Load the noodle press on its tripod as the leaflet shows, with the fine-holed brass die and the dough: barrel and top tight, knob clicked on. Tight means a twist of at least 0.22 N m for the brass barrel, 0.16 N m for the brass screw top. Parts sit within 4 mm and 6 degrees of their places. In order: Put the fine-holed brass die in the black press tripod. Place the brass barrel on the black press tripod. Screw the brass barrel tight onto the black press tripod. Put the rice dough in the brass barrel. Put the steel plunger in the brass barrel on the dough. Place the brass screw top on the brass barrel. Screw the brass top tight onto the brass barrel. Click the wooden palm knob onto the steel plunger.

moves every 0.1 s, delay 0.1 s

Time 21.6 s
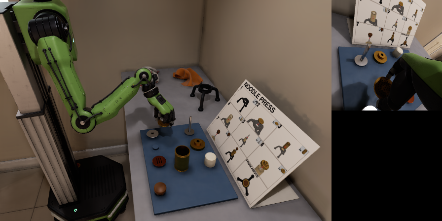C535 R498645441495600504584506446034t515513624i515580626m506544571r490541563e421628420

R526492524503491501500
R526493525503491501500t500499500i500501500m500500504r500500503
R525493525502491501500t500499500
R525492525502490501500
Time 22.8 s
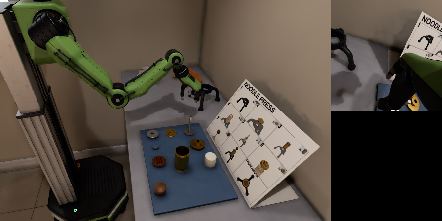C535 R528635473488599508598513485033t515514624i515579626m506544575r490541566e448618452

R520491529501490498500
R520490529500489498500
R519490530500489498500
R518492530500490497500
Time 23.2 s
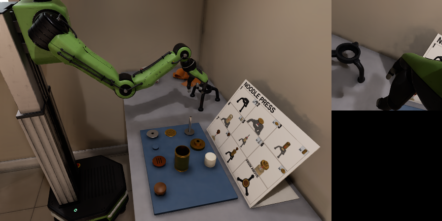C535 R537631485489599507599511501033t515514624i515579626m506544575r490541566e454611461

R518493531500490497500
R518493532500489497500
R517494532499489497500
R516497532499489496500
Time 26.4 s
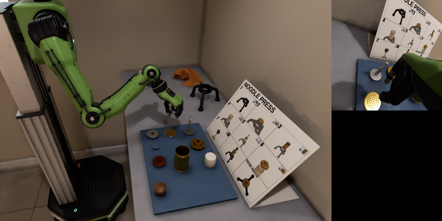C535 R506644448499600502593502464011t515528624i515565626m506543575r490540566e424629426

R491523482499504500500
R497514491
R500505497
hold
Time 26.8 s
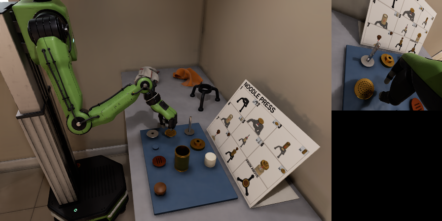C535 R501653440500600500591500458011t515528624i515565626m506543575r490540566e415629418

R500499500500500500500
R500501500
R500508499500499500500
R501516499500497500500
R501520500500496500500
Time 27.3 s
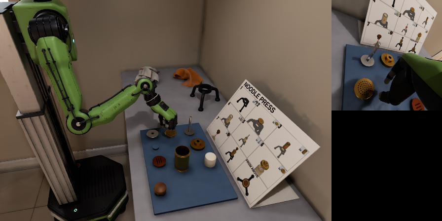C535 R501654439500600500591500458011t515528624i515565626m506543575r490540566e415629418

R500521500500496500500
R500517500500497500500
R500512500500498500500
R500509500500498500500
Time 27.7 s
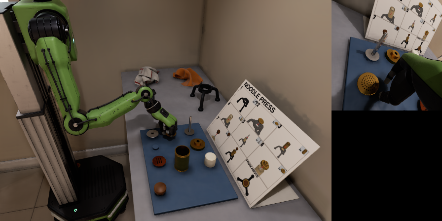C535 R501663439500600500593500463011t515528624i515565626m506543575r490540566e412630418

R500508500
hold
hold
R502502509500496500500
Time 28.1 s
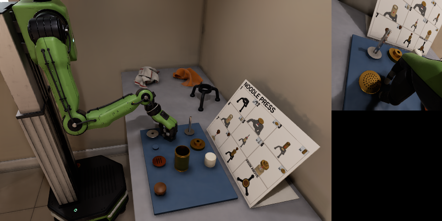C535 R502665439500600500594500465011t515528624i515565626m506543575r490540566e411630418

R503502517500492500500
R503502522500491500500i500501500
R502502523500491501500
R502502522500491501500
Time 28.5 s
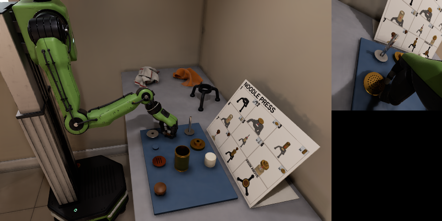C535 R502665444500600500596499473011t515528624i515565625m506543575r490540566e411631422

R502502520500492500500
R501502516500494500500
R501502514500495500500
R501502512500496500500
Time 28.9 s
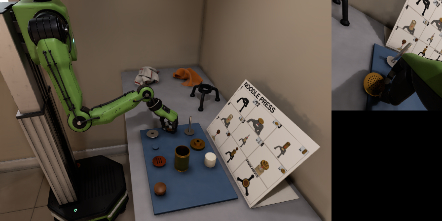C535 R503665452500600500599500484011t514528624i515565625m506543575r490540566e412633428

R501502511500497501500
R500502507500498501500t501500500
hold
hold
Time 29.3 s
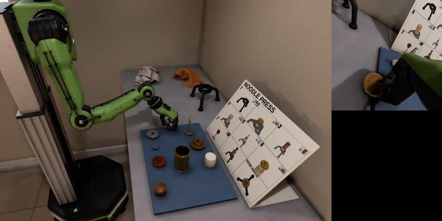C535 R503665456500600500599500489011t515528624i515565625m506543575r490540566e412634431

Rt501500500
Ri499501500
R500502502500499500500
R500502503
R500502503
R500502501
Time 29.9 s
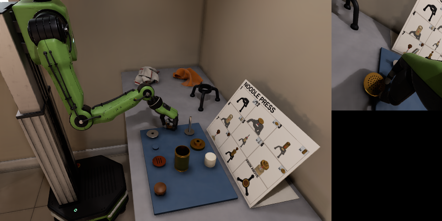C535 R503665456501600500600499490011t515529624i515565625m506543575r490540566e412634431

R499500497500502501500
R498496493500503501500
R498488494500504500500i500501500
R499480497500503500500i500500501
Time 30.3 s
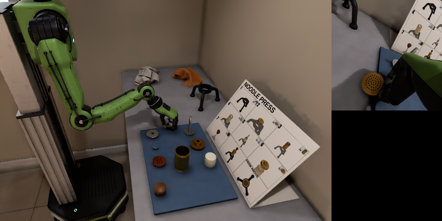C535 R503665455500600500599500488011t515528624i515566625m506543575r490540566e412634430

R499475499500503500500i500499500
R499477500t499500500i500499500
R500486500500501500500
R500494500
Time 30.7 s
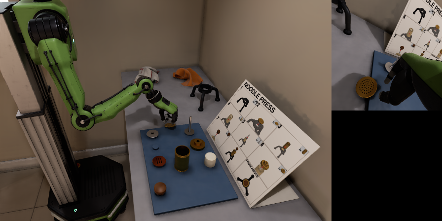C535 R502656455500600500599500484011t515528624i515565626m506543574r490540566e414633429

R500499500
hold
R500501501t500496500i500504500
R501502504499496500500t500488500i500512500
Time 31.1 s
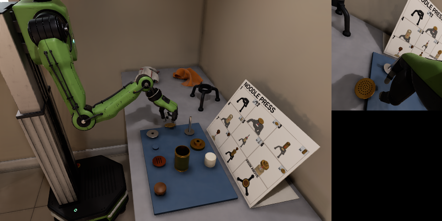C535 R502654455500600500599500483011t515528624i515565626m506543574r490540566e415633429

R501504507497492500500t501480500i500520500
R502505509496489500500t501481500i500519500
R502505509495489500500t500488500
R501504509496489500500
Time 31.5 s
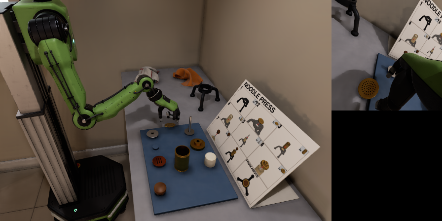C535 R503656457501600495600499495042t515508625i515586626m506543575r490540566e415633432

R501504509496489500500
R501504509496489499500
R501504509496489499500
R501504509496490499500
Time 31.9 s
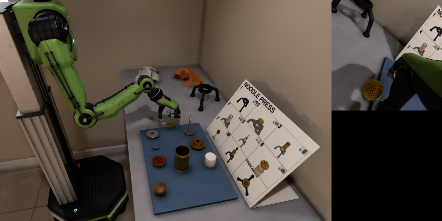C535 R503658461503599489599499511046t515505625i515589626m506543575r490540566e414634435

R501504508496490499500
R501502505497494499500
R500501502
R500500500500500500500
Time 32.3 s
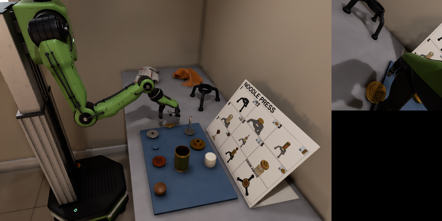C535 R504659463505599485598498522046t515505625i515589626m506543575r490540566e414635438

hold
R500501501t500502500i500498500
R500509501t500503500m500500499r500500499
R499517500501500500500t500501500m500501500r500500501
R499520500t500502500i500499500m500500499r500500499
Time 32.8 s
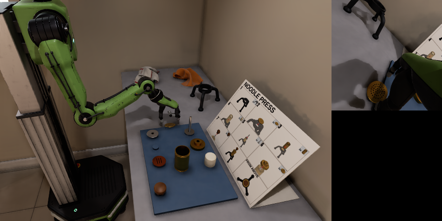C535 R504661463505599485598498522044t515507625i515587626m506543574r490541565e413635438

R500517500501500500500t500499500i500501500m500500501r500500501
R500513500t500502500i500498500m500500499r500500499
R500510500t500499500i500500499m500500501r500500501
R500506500
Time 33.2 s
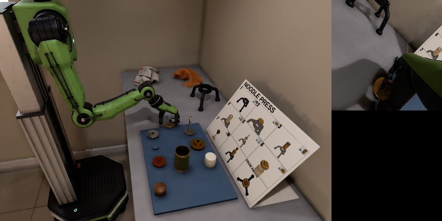C535 R504668463505599486598498522043t515507625i515586626m506544574r490540565e411635438

Ri500501500
hold
Rm500500499
R499503499t502500500
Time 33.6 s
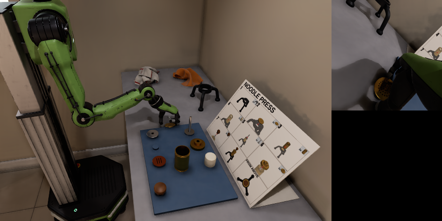C535 R504668463505599486598498522044t514507624i515587625m506544575r490540566e411635438

R499501499
R500499499
R500498500t502499500
Rt502499500
Rt500499500
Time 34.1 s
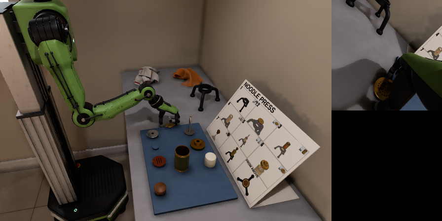C535 R504668463505599486598498522044t516507624i515587625m506544574r490540566e411635438

Rt499500500
hold
R500500499
hold
R500500499
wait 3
Rt500505500i500495500
hold
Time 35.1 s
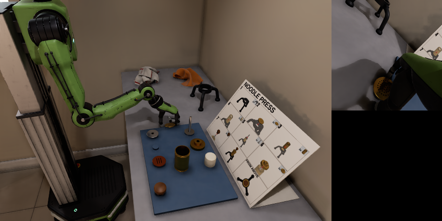C535 R504668463505599486598498522044t515507624i515587625m506544574r490540566e411635438

Ri500495500
Rt500499500i500499500
Rt500502500i500497500m500500499r500500499
Ri500498500m500500501r500499500
Ri500497500m500500499r500500499
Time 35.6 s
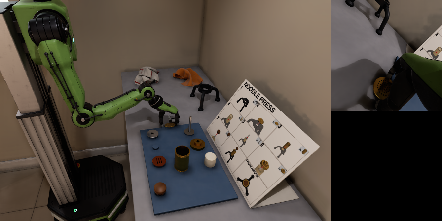C535 R504668463505599486598498522037t515510624i515581625m506544574r490540566e411635438

Rt500502500i500497500r500500498
Rt500503500m500500497
Rr500500498
Ri500497500
Rm500500499
hold
R500497500t500503500
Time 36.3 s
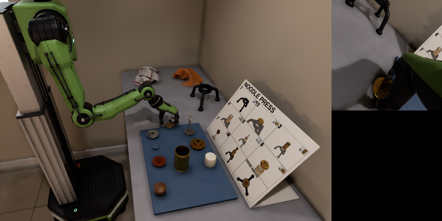C535 R504668463505599486598498522035t515512624i515579626m506544571r490540563e411635438

R500493500
R500487500499500500500
R500481500
R500476500499500500500
